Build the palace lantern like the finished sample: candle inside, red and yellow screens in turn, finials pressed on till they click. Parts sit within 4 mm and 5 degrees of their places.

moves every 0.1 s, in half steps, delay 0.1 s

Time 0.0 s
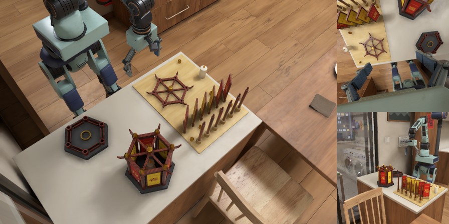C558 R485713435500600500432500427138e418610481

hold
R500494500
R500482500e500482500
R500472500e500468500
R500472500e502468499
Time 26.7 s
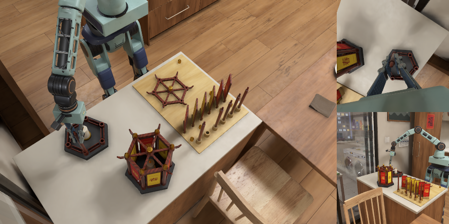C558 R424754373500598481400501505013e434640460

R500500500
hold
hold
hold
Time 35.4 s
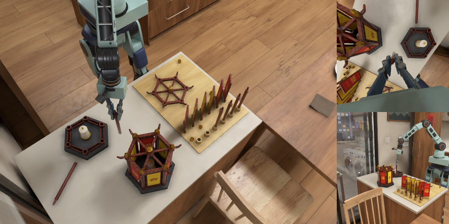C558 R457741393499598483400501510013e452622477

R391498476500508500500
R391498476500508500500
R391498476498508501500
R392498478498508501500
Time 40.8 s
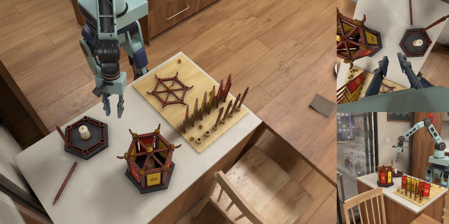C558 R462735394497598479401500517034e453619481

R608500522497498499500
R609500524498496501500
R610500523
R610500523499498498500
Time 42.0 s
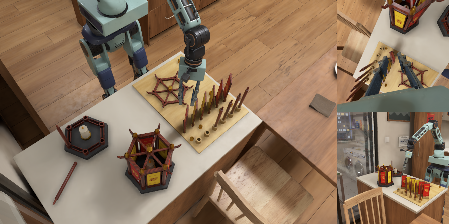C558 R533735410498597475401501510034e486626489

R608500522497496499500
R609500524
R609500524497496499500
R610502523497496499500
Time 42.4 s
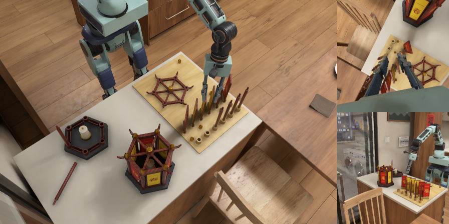C558 R557735415498597474400500508034e498635490

R603504522497496499500
R584510518
R560520514
R532526507499498498500
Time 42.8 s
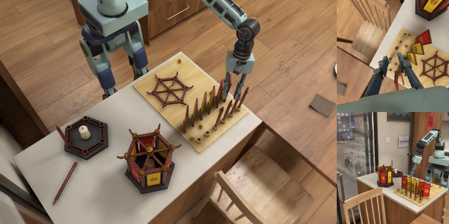C558 R577736420498596473400500506034e509649491

R512526501
R502516499
R500510500
R500504500
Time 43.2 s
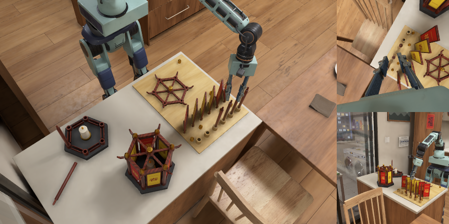C558 R580741420499596472400501505034e512654491

hold
hold
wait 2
R500510500
R500522500
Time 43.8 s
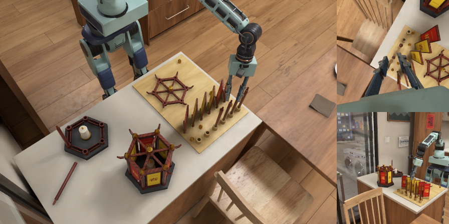C558 R580741420499596472400501505034e512654491

R499540498
R499550498
R500554500
R500548500
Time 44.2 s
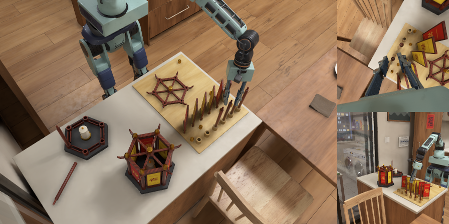C558 R579750420499596473400501505034e513657490

R500534500
R500522500
R500510500
hold
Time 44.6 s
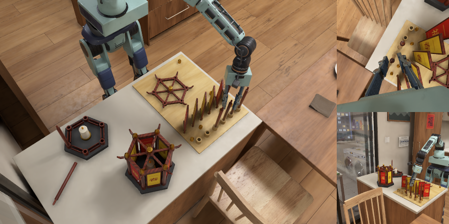C558 R579757420499596473400501505034e514660489

hold
R500500500500500500474
hold
hold
hold
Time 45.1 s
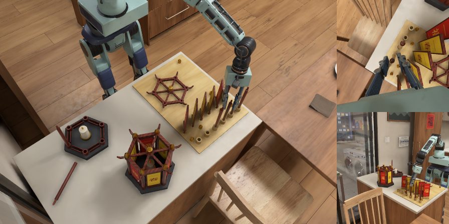C558 R579757420499596473400501505026e514661489

hold
hold
hold
hold
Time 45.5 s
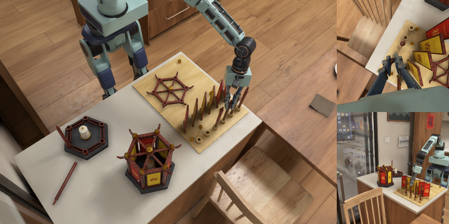C558 R580757420499596473400501505013e514661489

R500484500
R500466500
R498442501
R492424502
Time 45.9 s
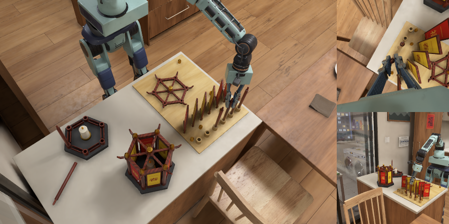C558 R579752420499596472400501505013e514659490

R477412502
R458408504
R445406506e451416514
R439406507
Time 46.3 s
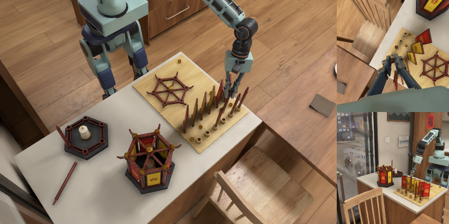C558 R573733421500596472400501505013e508646492

R439408507
R441408506
R437410503
R429418500
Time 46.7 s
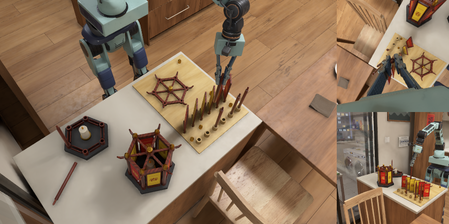C558 R560713422500596472400501505013e496629497

R417438493
R405460485
R399492479
R399518472
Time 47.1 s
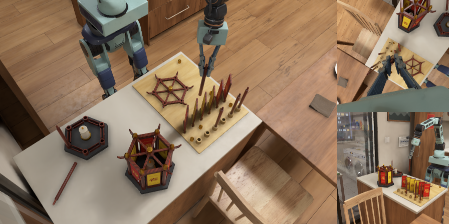C558 R541701420500596472400501505013e483618501

R401532469
R401538467
R401538467
R402538466
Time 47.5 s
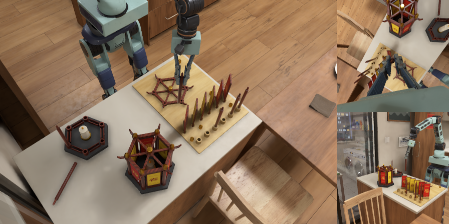C558 R520709413499596472400501505013e474613501

R403538468
R403540468
R401538469
R401538469
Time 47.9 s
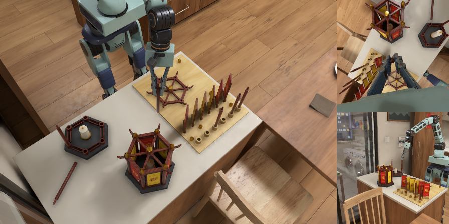C558 R498717406499596472400501505013e467612498

R403538468
R403540468
R401540467
R401538469
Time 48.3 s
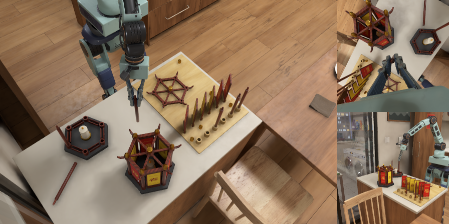C558 R477726399499596472400501505013e461613492

R404538470
R403538468
R401538469
R406540469
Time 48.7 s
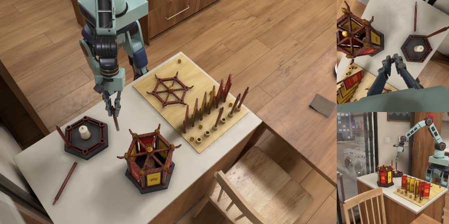C558 R456734392499596472400501505013e453617484

R422542475
R445542482
R469536490
R487528495
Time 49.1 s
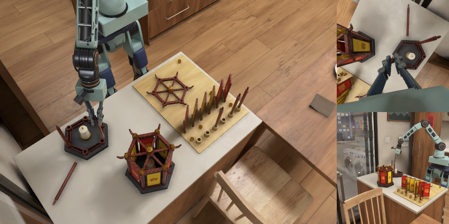C558 R441743387499596472400501505013e445622476

R498518501
hold
R500502500
hold
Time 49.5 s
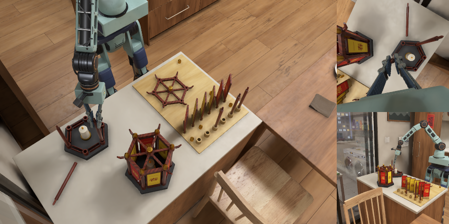C558 R440746386499596472400500505013e445624474

hold
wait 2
R501504502
R501510502
R500514500
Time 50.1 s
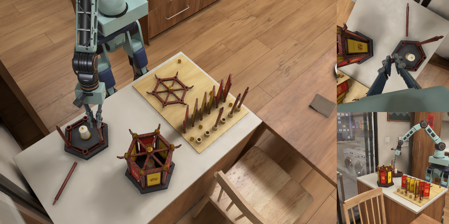C558 R440747386499596472400500505013e445624474

R500516500
R500520500
R500524500
R500526500
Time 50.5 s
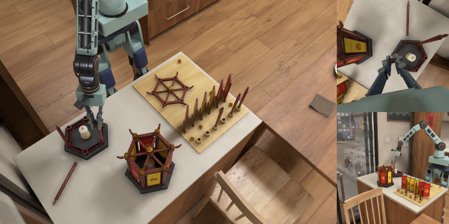C558 R440750386499596472400500505013e445626472

R500522500
R500512500
hold
hold
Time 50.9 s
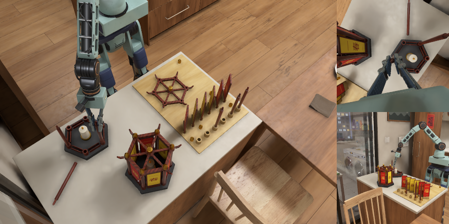C558 R440754386499596471400500505013e445627470

R501508502503500501521
hold
R500504500500500500500
hold
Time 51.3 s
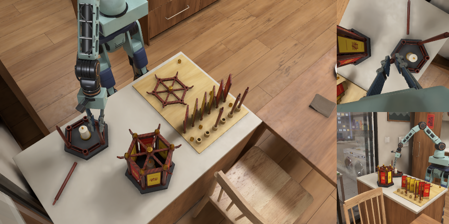C558 R440755387499596472400500505025e445628470

hold
hold
hold
hold
